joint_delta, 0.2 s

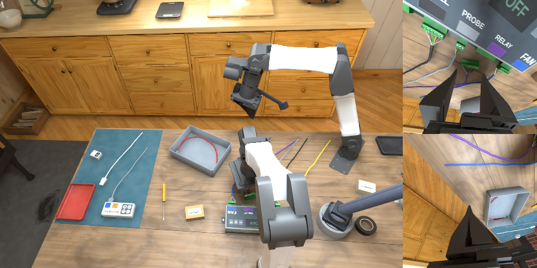R joints 24 24 68 78 88 12, 394 -135 151, 14 11 -98, -22 97 7, 0. L joints 47 8 113 48 92 9, 264 79 45, 15 -12 -98, 61 79 0, 53. Camera 65 488 880, 45 -47 -76, -78 -63 -8

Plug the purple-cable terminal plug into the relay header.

R500500500500500500501 L504512526465503506500
